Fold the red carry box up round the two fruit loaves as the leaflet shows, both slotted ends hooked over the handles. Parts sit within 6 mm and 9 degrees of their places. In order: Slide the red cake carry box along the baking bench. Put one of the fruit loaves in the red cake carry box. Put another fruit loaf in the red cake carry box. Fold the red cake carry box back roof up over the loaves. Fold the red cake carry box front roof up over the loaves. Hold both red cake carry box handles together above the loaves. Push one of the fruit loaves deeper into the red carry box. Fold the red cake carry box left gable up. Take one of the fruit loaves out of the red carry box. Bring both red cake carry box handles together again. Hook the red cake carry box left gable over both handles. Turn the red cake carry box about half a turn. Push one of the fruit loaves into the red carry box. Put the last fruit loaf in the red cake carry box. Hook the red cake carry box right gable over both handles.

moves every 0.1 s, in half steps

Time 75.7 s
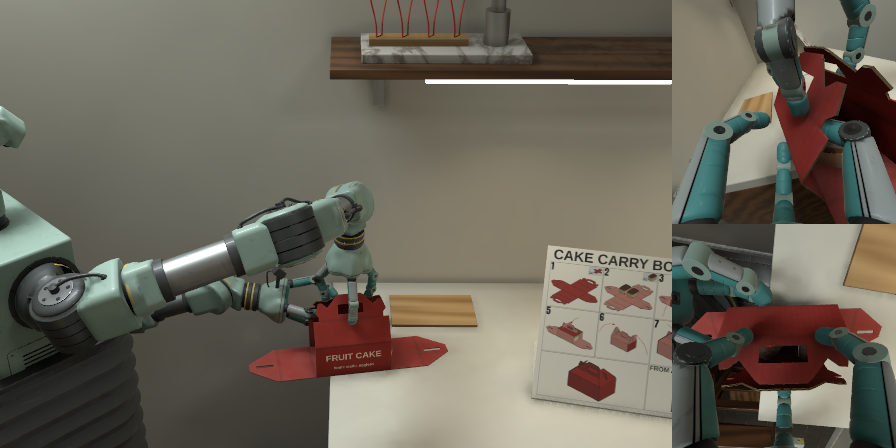C529 R506746609500600505592502461079t500452647i542524647m459524647e480668543 L496755620599514496499476403038t500527646i523486647m477486647e369764625

Rm501499500
Lm500501500
hold
hold
hold
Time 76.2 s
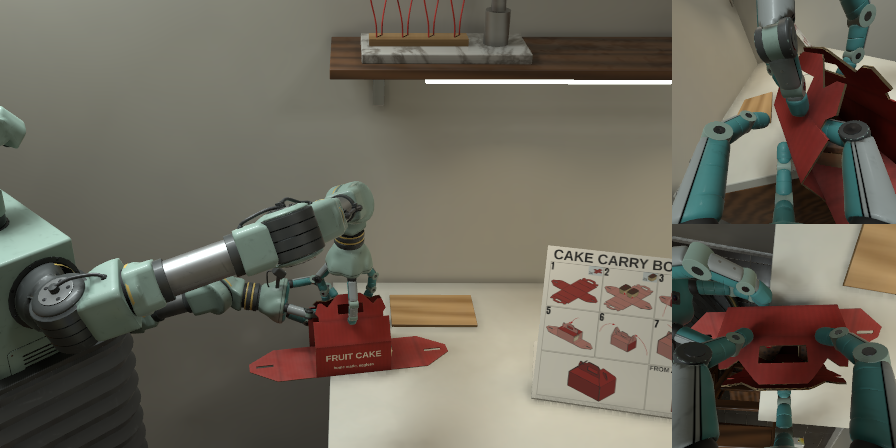C529 R506746609500600505592502461079t500452647i542524647m459524647e480668543 L496755620599514496499476403038t500527646i523486647m477486646e369764625

Rm500499500
hold
hold
hold
Ri500500499
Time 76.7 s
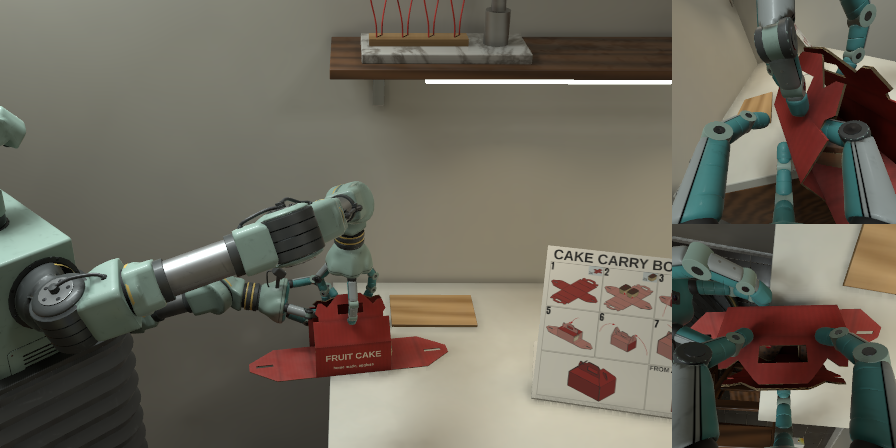C529 R506746609500600505592502461079t500452647i542524647m459523647e480668543 L496755620599514496499476403038t500527646i523486647m477486646e369764625

hold
hold
Ri500500501m500500501
hold
hold
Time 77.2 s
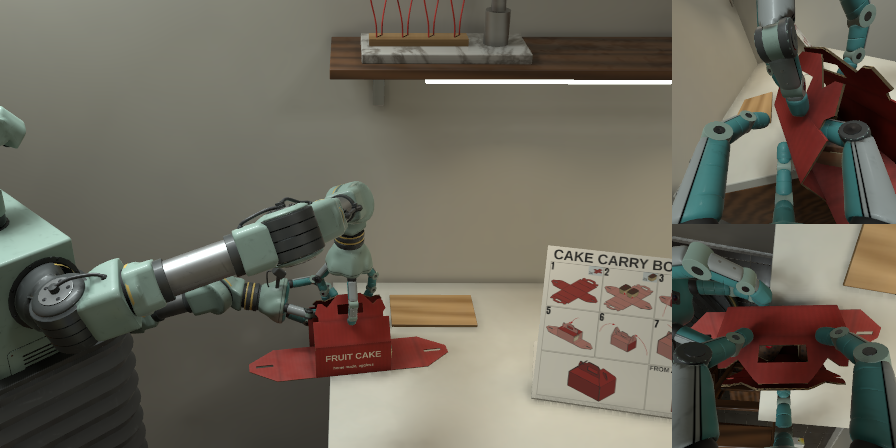C529 R506746609500600505592502461080t500452647i542524647m458524647e480668543 L496755620599514496499476403038t500527646i523486647m477486647e369764625

Rm501500500
hold
Rm501500499
hold
hold
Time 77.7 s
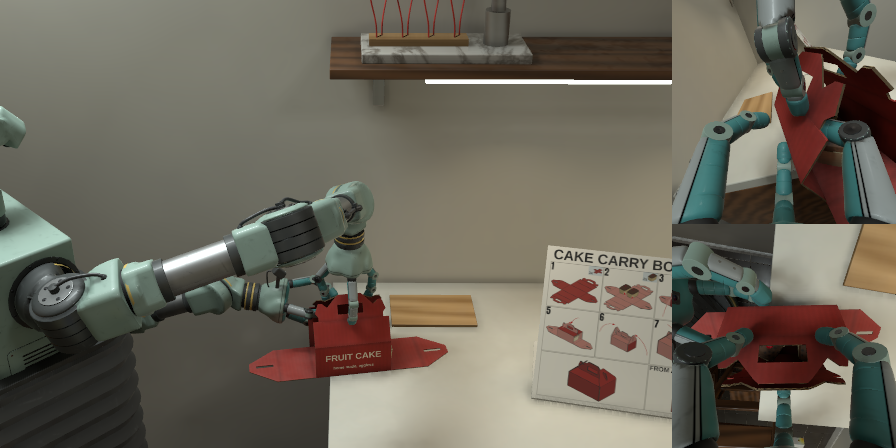C529 R506746609500600505592502461080t500452647i542524647m458524647e480668543 L496755620599514496499476403038t500527646i523486647m476486647e369764625

Ri500500499
hold
hold
hold
hold
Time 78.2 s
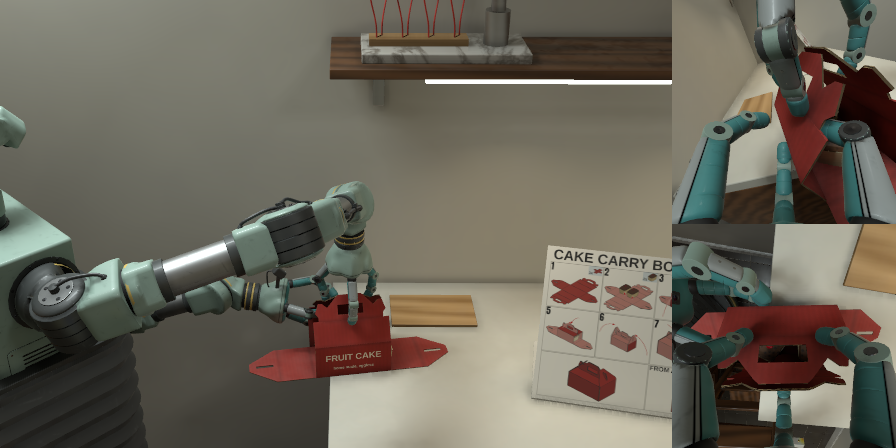C529 R506746609500600505592502461080t500452647i542524646m458524646e480668543 L496755620599514496499476403038t500527646i523486647m476487647e369764625

hold
Rm501500500
hold
hold
Rm502500500
